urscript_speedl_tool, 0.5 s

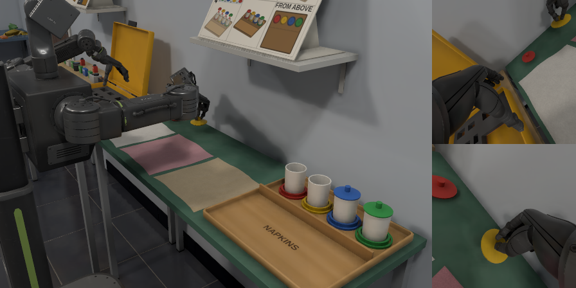R -73 576 1556, 0 100 1, 64 0 77, 5, tips 13 28 105, 20 43 106, 5 48 105, -9 36 47, -18 35 43. L -416 463 1673, 0 100 0, -81 0 -59, 81, tips 13 10 103, 18 -89 104, 3 -90 105, -11 -90 102, -24 -88 86. Base. Camera 645, 0 41 91, 100 0 0

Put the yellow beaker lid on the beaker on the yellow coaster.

speedl(in_tool([-0.145, -0.061, -0.039, 0.01, -0.01, 0.15]), a=5) # right
rq_move(255) # right
set_thumb([0.000, 0.002, -0.002]) # right
set_index([0.001, -0.002, 0.000]) # right
set_middle([0.000, -0.003, -0.001]) # right
set_ring([0.000, 0.000, 0.000]) # right
set_little([0.000, 0.000, 0.000]) # right
speedl(in_tool([0.000, 0.000, 0.000, 0.00, 0.00, 0.00]), a=5) # left
rq_move(0) # left
set_thumb([0.000, 0.000, 0.000]) # left
set_index([0.000, 0.000, 0.000]) # left
set_middle([0.000, 0.000, 0.000]) # left
set_ring([0.000, 0.000, 0.000]) # left
set_little([0.000, 0.000, 0.000]) # left
set_base([0.000, 0.000, 0.000])
